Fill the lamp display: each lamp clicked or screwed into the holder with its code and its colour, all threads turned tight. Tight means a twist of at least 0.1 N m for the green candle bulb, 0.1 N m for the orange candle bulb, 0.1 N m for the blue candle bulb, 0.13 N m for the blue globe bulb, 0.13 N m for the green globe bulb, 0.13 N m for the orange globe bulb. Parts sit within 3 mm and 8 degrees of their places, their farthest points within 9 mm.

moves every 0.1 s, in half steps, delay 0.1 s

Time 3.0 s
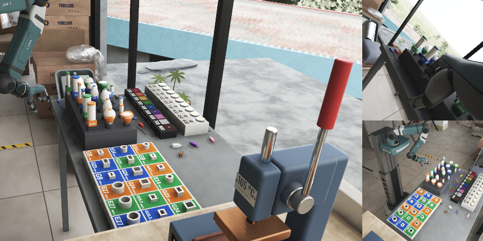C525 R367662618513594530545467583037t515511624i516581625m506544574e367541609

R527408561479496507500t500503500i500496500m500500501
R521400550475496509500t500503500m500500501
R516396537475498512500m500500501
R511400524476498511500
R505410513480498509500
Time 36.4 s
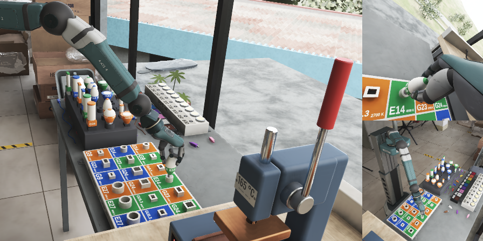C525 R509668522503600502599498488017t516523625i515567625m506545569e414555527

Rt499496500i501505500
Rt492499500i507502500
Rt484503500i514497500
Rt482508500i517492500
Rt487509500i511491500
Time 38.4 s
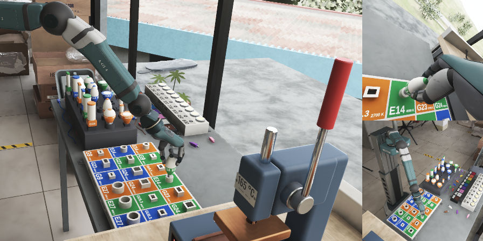C525 R509668522503600502599498488019t516522625i515568625m506545569e414555527

R500500500t496498500i505503500
Rt487501500i512499500
Rt482506500i517494500
Rt484509500i514492500
Rt493510500i506491500
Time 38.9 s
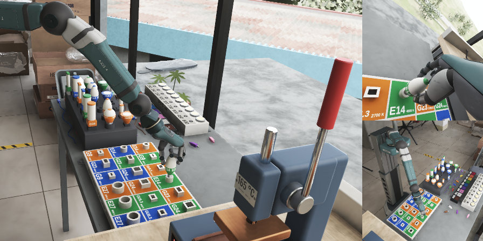C525 R509668523503600502599498488019t501523625i530568625m506545569e414555527

Rt504512499i498489498
Rt510514499i493487497
Rt511508500i493489497
Rt511507500i493490497
Rt511506499i492490496
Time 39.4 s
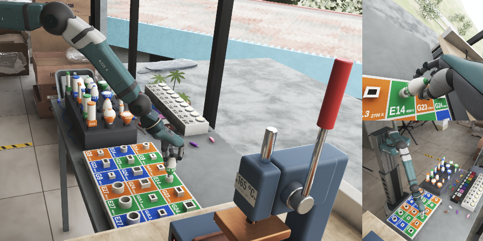C525 R509667523503600502599498488006t500532625i532561626m506545569e414555527

Rt512507499i492491496
Rt513508498i492491496
Rt514510497i492490496
Rt514511497i492489496
Rt513512497i493488496
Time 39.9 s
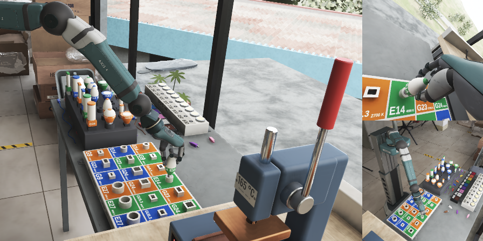C525 R509668522503600502599498488015t508525625i523566626m506545569e414555527

Rt510514496
Rt505500499i497501499
Rt503498499i498503500
Rt502496500i498505500
Rt498497500i501503500
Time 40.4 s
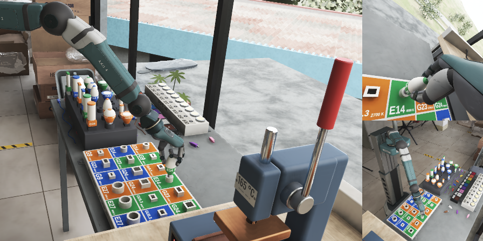C525 R509668522503600502599498488020t516522625i515569625m506545569e414555527

Rt490499500i509501500
Rt483504500i516496500
Rt482509500i517492500
R500500500t489510500i509491500
Rt500511500i501490499
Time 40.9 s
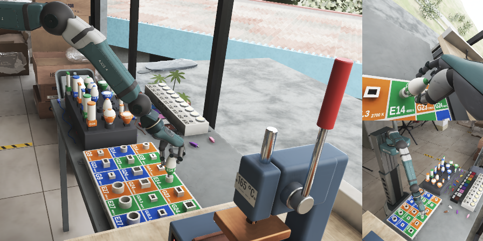C525 R509667523503600502599498488016t498525625i532566625m506545569e414555527

Rt508513499i494488497
Rt510513499i492487496
Rt511507500i493490497
Rt511506500
Rt512506499i492491496
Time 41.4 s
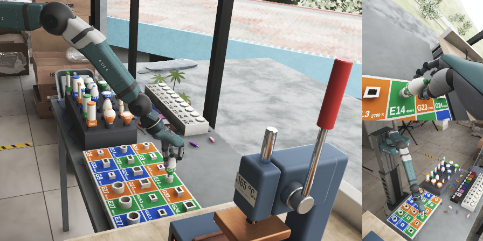C525 R509668523503600502599498488007t500531625i531561625m506545569e414555527

Rt513507498i492491496
Rt513509497i491491496
Rt514510497i492490496
Rt513512497i492489496
Rt512514496
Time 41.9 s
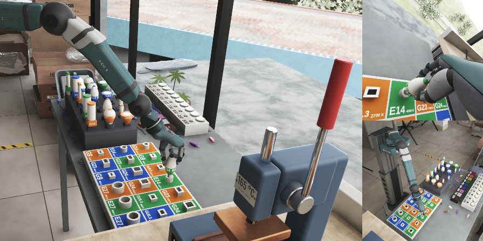C525 R509668522503600502599498488016t510525625i521566625m506545569e414556527

hold
Rt503499499i498502500
Rt502496499i498505500
Rt500496500i499505500
R500500500t494498500i506503500
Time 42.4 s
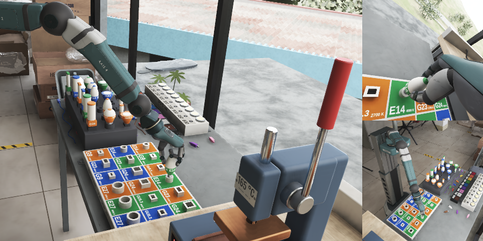C525 R509668523503600502599498488021t516521624i514570625m506545569e414555527

Rt486502500i514498500
Rt482507500i518493500
R500500500t486510500i512491500
Rt495510500i504491499
Rt505512500i496489498
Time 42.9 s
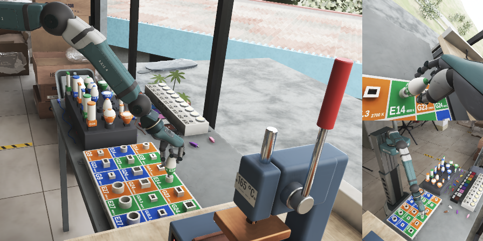C525 R509668523503600502599498488013t497527625i533564625m506545569e414556527

Rt510513499i493487497
Rt511508500i493489497
Rt511507500i493490497
Rt511507499i492491496
Rt512507498i492491496
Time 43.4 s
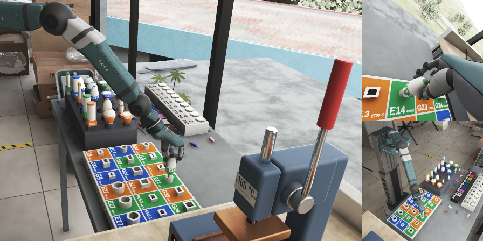C525 R509668523503600502599498488008t501530625i530561626m506545569e414556527

Rt513508498i492491496
Rt514510497i492490496
Rt513511497i492489496
Rt512513496i493488496
Rt510514496
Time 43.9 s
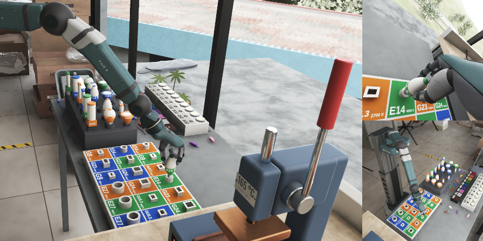C525 R509668522503600502599498488017t511524625i519566625m506545569e414556527

Rt505500499i498501500
Rt502497499i499504500
Rt501496500i499505500
Rt497498500i503503500
Rt489500500i511500500
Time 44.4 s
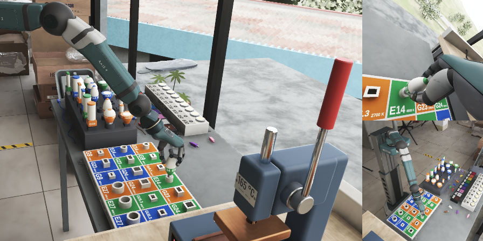C525 R509668523503600502599498488023t517520624i514571625m506545569e415556527

Rt483505500i517495500
R500500500t483509500i516492500
Rt491510500i508491500
Rt501512500i499490499
Rt509513499i493487497
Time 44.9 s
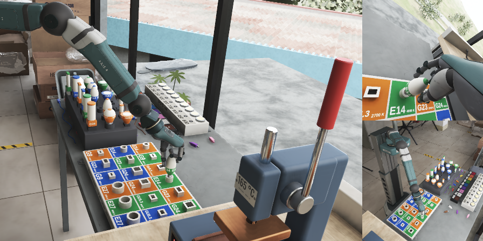C525 R509668523503600502599498488010t497529625i534562625m506545569e414556527

Rt510512499i492487496
Rt511507500i493490497
Rt511506499i492491496
Rt513507499i492491496
Rt513508498i492491496
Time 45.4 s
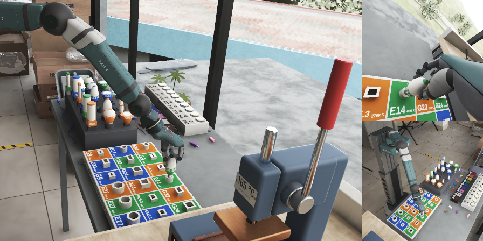C525 R509668523503600502599498488009t502529625i530562625m506545569e415556527

Rt513509497i491490496
Rt513511497i491490496
Rt513512497i493488496
Rt511514496i496487496
Rt509515496
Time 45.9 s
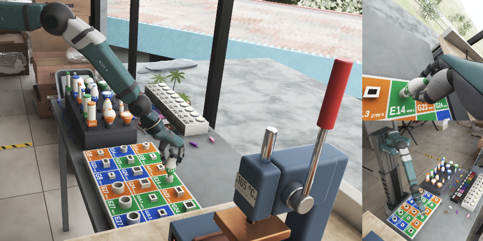C525 R509668522503600502599498488017t513524625i517566625m506545569e414556527

Rt503499499i498503500
Rt502496500i499505500
Rt499496500i501505500
R500500500t492499500i507502500
Rt484503500i515497500
